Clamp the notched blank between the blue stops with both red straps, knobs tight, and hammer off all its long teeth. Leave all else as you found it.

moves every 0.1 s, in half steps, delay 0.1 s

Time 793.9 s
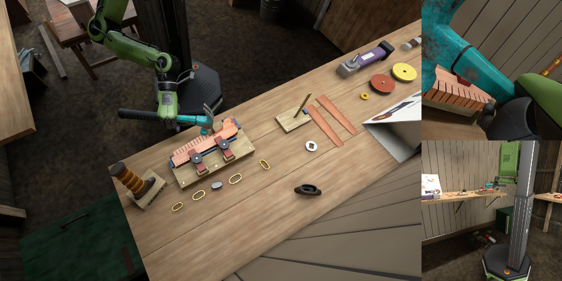C565 R466690351497595470501470405000t534565602i521543564m505540565r490537562e406651431

R498502493501502502500r499505489 B500500500
Rr499506489
hold
R496502499504500509500
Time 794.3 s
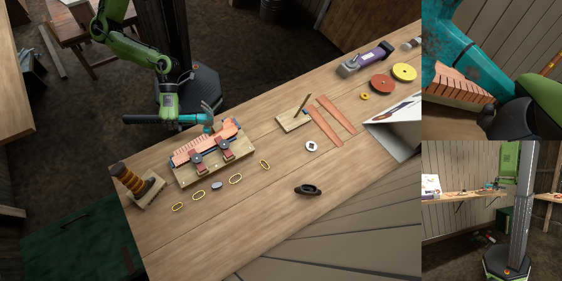C565 R467690351500595469500469405000t534565602i520542563m505540564r490538561e405650431

hold
R497492495503504505500r500505489
R508432488496518493500
R521362485488534478500r500505489
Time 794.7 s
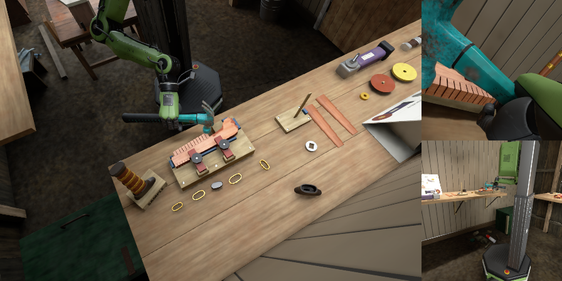C565 R467689351499595469498469405000t534565602i520542563m505540564r490538560e405650431

R526316495480542463500i500505496
R517312513477544458500
R503318526476542455500
R494338529477538456500r499506492
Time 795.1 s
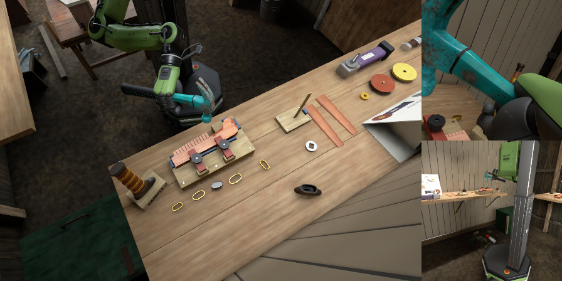C565 R471649350512587451458460419000t534565602i520542563m505540563r490537558e410640420

R492396521486524471500e509470478
R493476508498508491500e506502493
R485614494528494525500e513556520
R471724479558482552500e525586545
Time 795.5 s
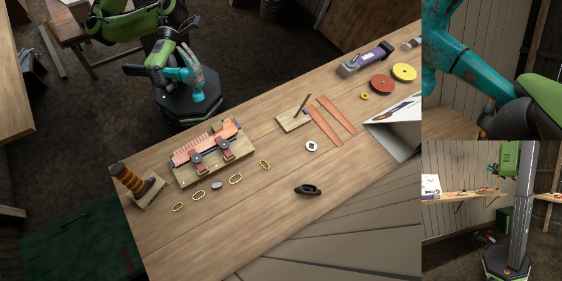C565 R470640352515583446446461425000t534565602i520541563m505540563r490537558e411636418

R460790493566468559500m500510500e523602565
R467796513558454544500
R478704525535462523500
R499496512500498500500m500510499r499506489
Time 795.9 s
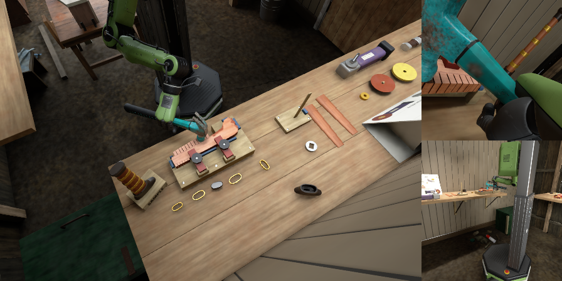C565 R465690353495598480474480406000t534565602i521543564m506540565r490537562e415654430

R495508488503500503500
Rr499505488e503498497
Rm500509498e504506495
Rm500509498r499505489e504516493
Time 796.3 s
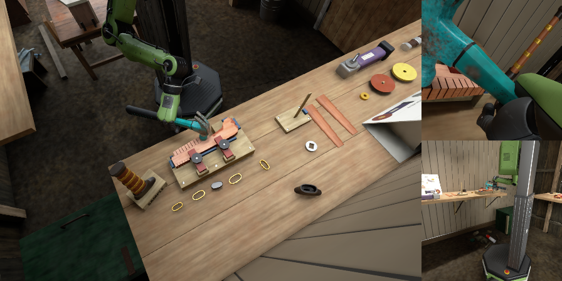C565 R466691351498598480473480406000t534565602i520542563m506540564r490537561e415652430

Rr499505488e504514493
R484504497
hold
hold
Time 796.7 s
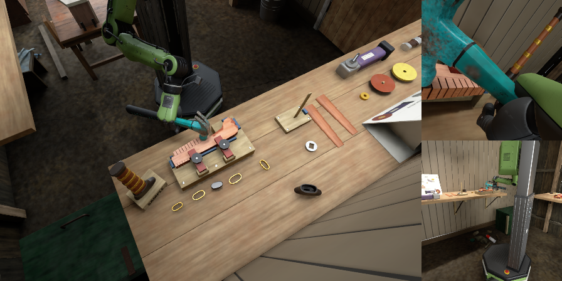C565 R465690351497598480473479406000t534565602i520542563m506540564r490537561e414652430

R487504500506500508500
Ri501504496
Rm499509498
Rr500505488
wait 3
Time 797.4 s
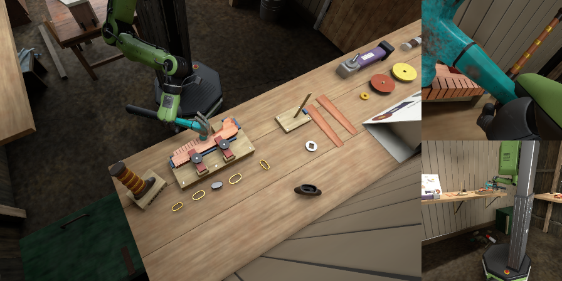C565 R465690351496598480473479406000t534565602i521542563m506540563r490537560e414652430

hold
hold
Ri500505497r499505488
hold
hold
hold
Rm500509498
hold
hold
hold
hold
hold
Rr499505487
Rm500510499
hold
Ri500505498
hold
hold
Rm499510499
hold
Rr500506488
Ri499505498
hold
hold
hold
Ri500505497
hold
Ri501505497
Rr499506488
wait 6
Rm500510500
hold
hold
hold
hold
hold
R489432495492518493500
R490360491478536481500
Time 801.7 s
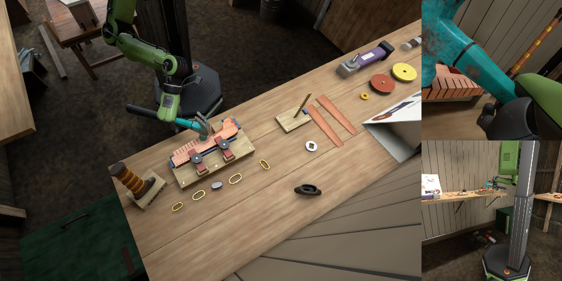C565 R465690351497598479472479406000t534565602i521542563m506540564r490537560e414651429

R493312494467544470500
R494312513463542464500e486436454
R490316528459540461500r498506492e483440458
R486338535461538464500e488450463
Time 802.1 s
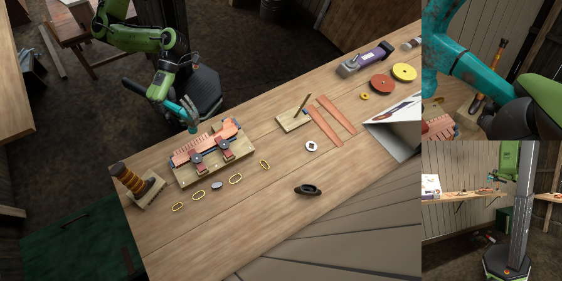C565 R464655351507590457441469426000t534565602i521542564m506539563r490537557e410638421

R489390522474524474500m499510500e493462475
R493476508494506492500e497494495
R495616488529482523500e497542526
R484738475557460548500r499506493e507584554
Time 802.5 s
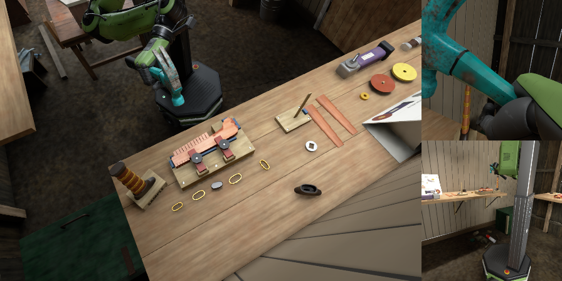C565 R462638353511582444427468439000t534565602i521541564m505539563r490537557e409633418

R472800490567442557500i500506496e506598573
R465798513559430548500e507592577
R477684522534452527500e502556551
R499478510497506497500r500505488e495500496
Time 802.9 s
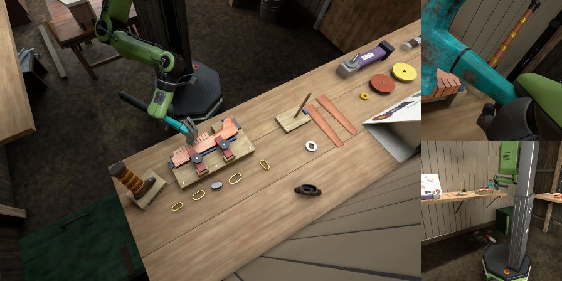C565 R457692352492598481465480409000t534565602i521543564m505540565r490537563e411649431

R501506482505500504500 B500500500
Re510500495
Ri500504495m500509497e512510493
Ri500504495m500509497r499505488e512520493
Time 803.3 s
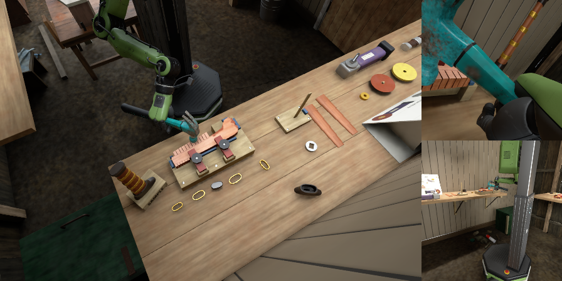C565 R458692351500598478466479408000t534565602i520543564m505540565r490538562e409647432

Re512520493
Re510518493
Rm500508497r500505487e508518494
R496498499504500509500i500504494e507514492
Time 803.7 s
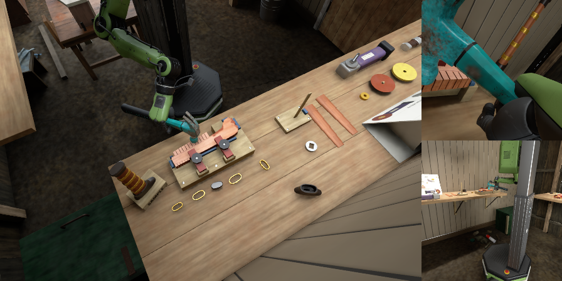C565 R458692352499598478466479408000t534565602i520542564m505540565r490537562e410647432

R498474499501500511500
R498442499497502512500i500504495m500509497
R503406505491500510500
R516396509491492510500
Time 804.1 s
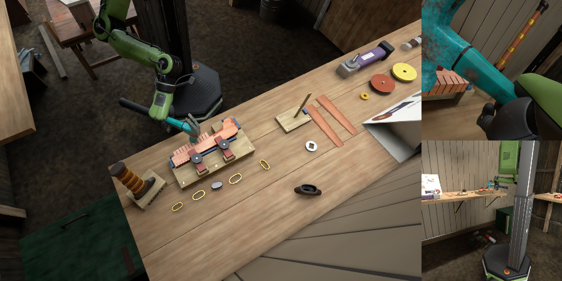C565 R458685351493597476466475409000t534565602i520541563m505539562r490536557e408645429

R538422507501474519500
R556454500511460528500
R564470496516454532500i501505496m500510500
R564468496514454531500
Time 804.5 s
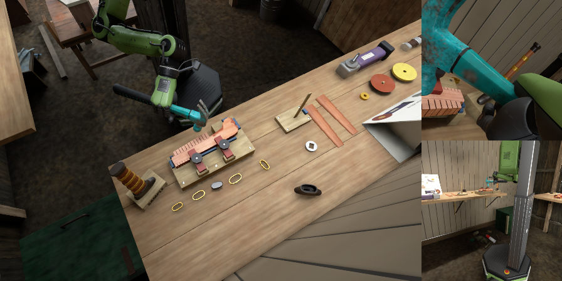C565 R465671352482595475489473404000t534565602i520541563m505539562r490536557e415646425

R563466497514454531500r500507492
R563468499514454531500
R565472498514452531500r499507493
R565474498514452529500m500511501
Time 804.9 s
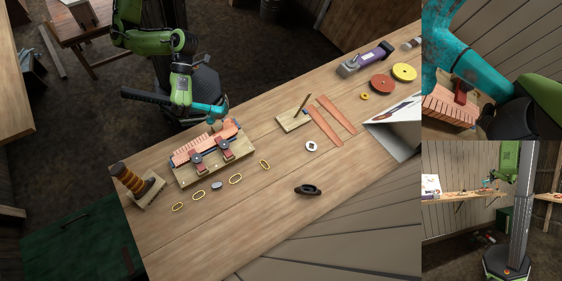C565 R476665351466591477526486405000t534565602i521541563m506539562r491536557e430649423

R565476500514452529500e581508492
R562480503514452529500i500506496r499507493e579510492
R561490505514452529500r499507494e579512494
R558486500514452529500e576494495
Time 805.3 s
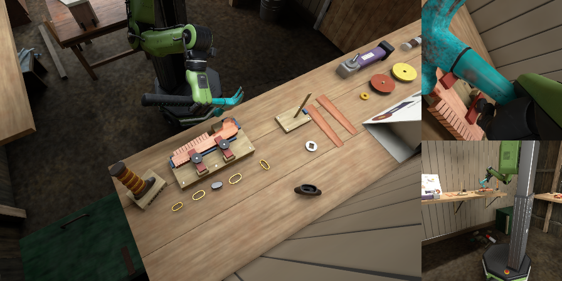C565 R487661350452583472558506419000t534565602i521542563m506539563r490537558e445649422

R558492500517452528500
R560492501519452528500m499510500e578484497
R560494503519452526500
R557498504519452526500e574486494
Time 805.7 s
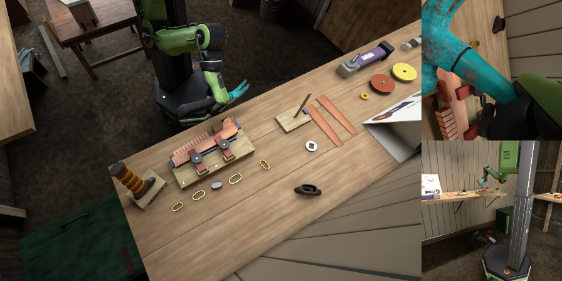C565 R497660349444575464577530444000t534565602i521542564m505540564r490537558e459646422

R554490499518452524500i500505495
R549496504519454522500r499507494e562480495
R543486502514462517500
R533496508512474510500m500510499
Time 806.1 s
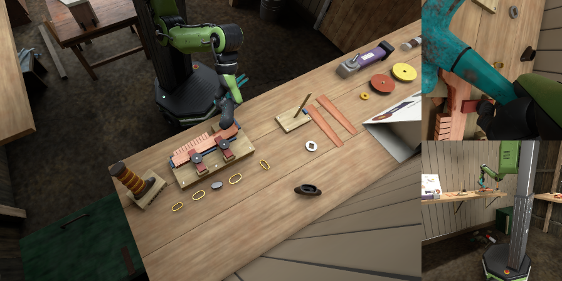C565 R504658347443568454582549471000t534565602i521542564m505540564r490537559e467641421

R520490502508488502500
hold
hold
hold
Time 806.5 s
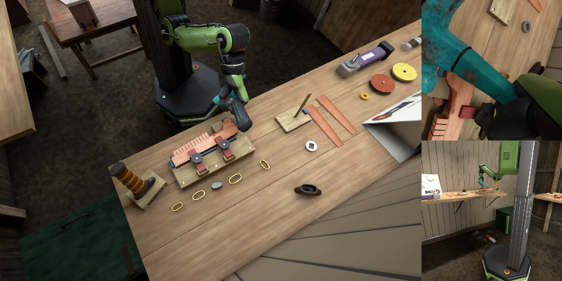C565 R507658348444566450581555483000t534565602i521542564m505540564r490537559e471641421

R525472507506498495500r500507493
R541448510509496492500
R557418512509494490500e553450490
R564400516510492488500e557432491
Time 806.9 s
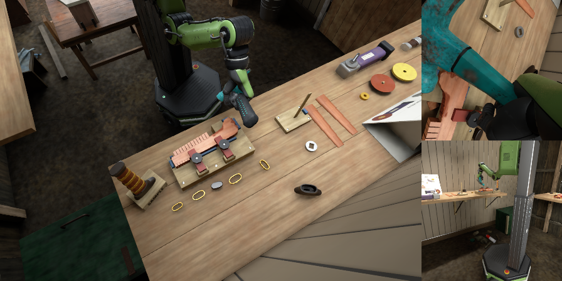C565 R512653348446569451583554485000t534565602i521542564m505540564r490537559e474638420

R567382521510492488500i500504494e558416494
R563384528512490489500m500509498e557418496
R558382529510490488500e552416499
R552386530507490490500e545416503
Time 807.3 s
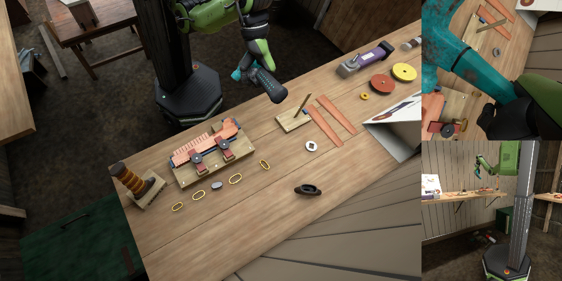C565 R525628353456575450588548494000t534565602i521542563m506540564r490537559e488621417

R540404526507492492500e534426506
R529428523506494493500e523440509
R518462516505496497500r499507494e512464508
R513480506e505478506
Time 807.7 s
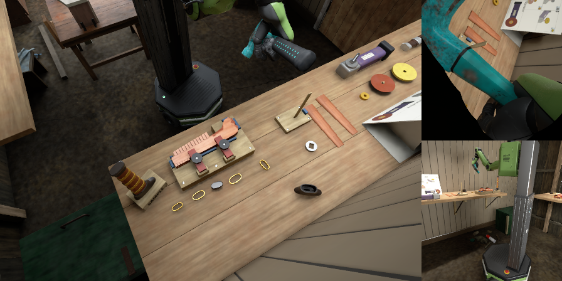C565 R530613357461577450590545499000t534565602i521542563m506540563r490537558e493611418

Re501488504
hold
hold
Ri500505494
R505496504
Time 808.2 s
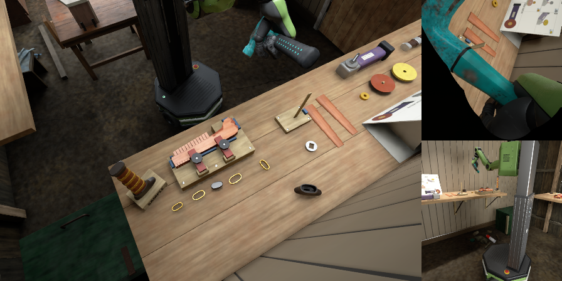C565 R530613357461577449590545499000t534565602i521542563m506540563r490537558e493611418

R505508504504500499500e504508501
R507526504e504526501
R507540504e506540502
R507548504e503546503
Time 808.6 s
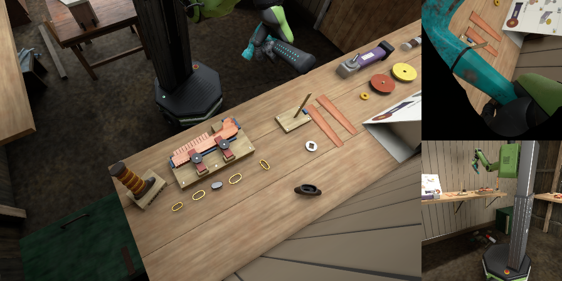C565 R530620357461577450589545499000t534565602i521542563m506540563r490537559e493617418

R505552504e501550502
R507548504e503546503
R507542504e504540501
R507536504e506536502
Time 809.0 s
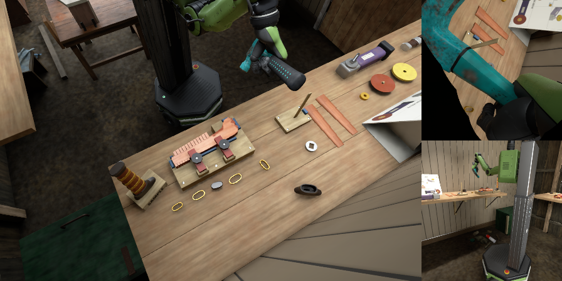C565 R530632356461577449589545499000t534565602i521542563m506540563r490537559e492629418

R507526504e506528500
R507508504
hold
Rr499507495
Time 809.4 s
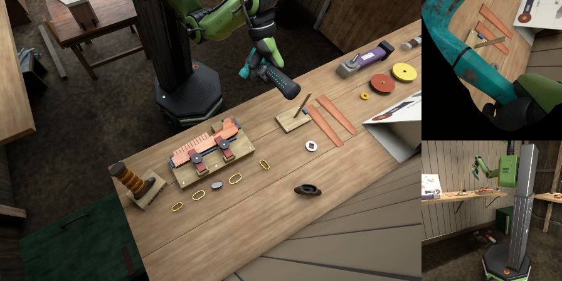C565 R530636356461577450589545499000t534565602i521542563m506540563r490537559e493633417

R508494507
hold
R507494504m499509499
R490488497499512489500
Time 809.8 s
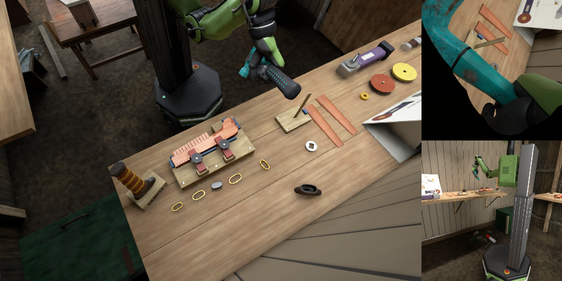C565 R530636356461577450589545499000t534565602i520542563m505540564r490537559e493634417

R466480488492530479500
R466480488492530479500
R483490493
R473582463497496512500
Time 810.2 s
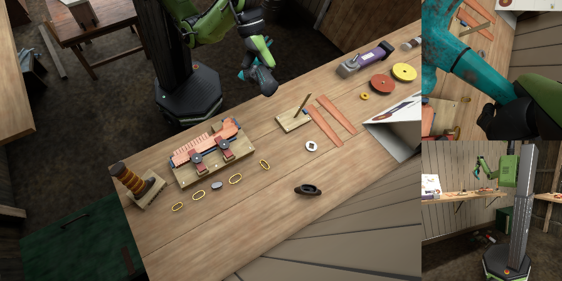C565 R524634354461578451592534481000t534565602i520542563m505540564r490538559e488638415

R434704410488486536500r499507494
R367734362472480548500i500505494
R307670338452476551500m501509499
R349574388458480536500
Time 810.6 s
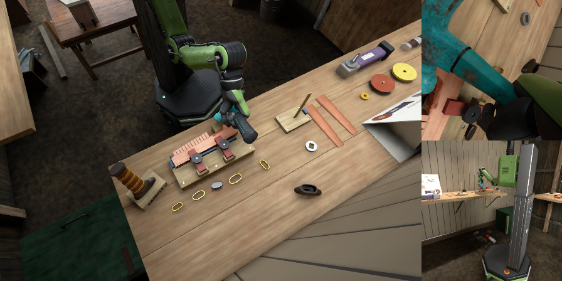C565 R499671328448551432581556480000t534565602i520542563m505540564r490538563e465661414

R505494512504496501500r500506490
R526488505503500488500r500505488 B500500498
R523480500
R497494497
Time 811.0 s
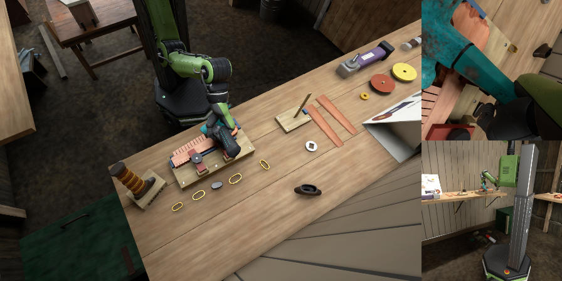C565 R497670328446552433581555478000t534565602i520542562m506540563r490538561e465660414

Ri501504495m499509499
hold
R497500495i500504495r500506491
hold
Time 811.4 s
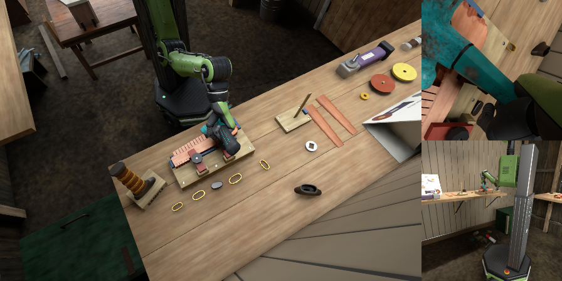C565 R498670328447551433581554478000t534565602i521542562m506540563r490538560e464660414

hold
hold
Ri500504496
hold
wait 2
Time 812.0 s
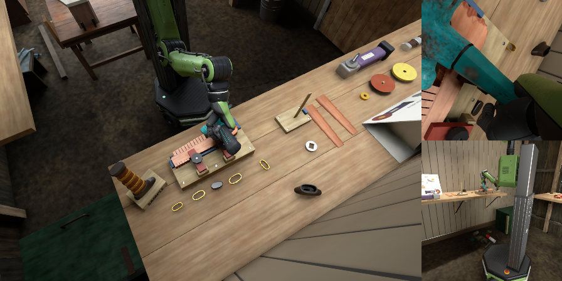C565 R498669328447551433581554477000t534565602i521542563m506540563r490537560e464660414

Rr499506490
hold
hold
Ri499504496
hold
hold
hold
hold
Ri500504497
hold
hold
Rm499509500r499505490
hold
hold
hold
Rr499505489
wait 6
Rr500506489
hold
hold
hold
Rm499510500
hold
hold
Rm500510500
hold
hold
Ri500503498
hold
hold
hold
hold
hold
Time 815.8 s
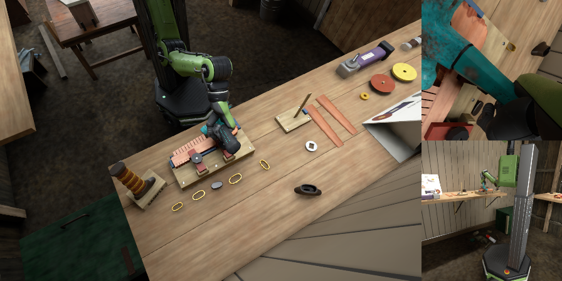C565 R498669328447551433581554477000t534565602i521542563m506540563r490537559e464660414

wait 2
Ri500504497r499505489
hold
R506498502502494501500
R527492514507494498500m499510500
R553480532514492494500
R582462555523492492500
R599444575528492489500r499506491
